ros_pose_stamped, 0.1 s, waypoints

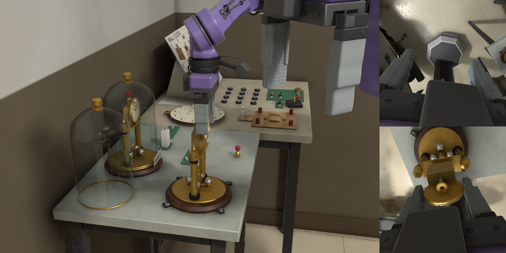R 409 -334 192, 0 0 -100, -63 -78 0, 64. L 531 125 414, 0 0 -100, 0 -100 0, 94. Base. Camera 836 473 551, -40 -84 -37, -90 44 -2
right_pose: {position: {x: 0.4086, y: -0.3340, z: 0.1923}, orientation: {x: -0.943, y: 0.334, z: 0.001, w: 0.001}}
right_gripper: {position: 0.0638}
left_pose: {position: {x: 0.5311, y: 0.1251, z: 0.4142}, orientation: {x: -1.000, y: 0.000, z: 0.000, w: 0.000}}
left_gripper: {position: 0.0940}
base: {forward: 0.0000, left: 0.0000, turn_left: 0.000}

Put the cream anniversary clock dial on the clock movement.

right_pose: {position: {x: 0.4111, y: -0.3352, z: 0.1821}, orientation: {x: -0.940, y: 0.340, z: 0.004, w: 0.001}}
right_gripper: {position: 0.0538}
left_pose: {position: {x: 0.5312, y: 0.1257, z: 0.4149}, orientation: {x: -1.000, y: 0.000, z: 0.000, w: 0.000}}
base: {forward: -0.0002, left: 0.0000, turn_left: 0.000}
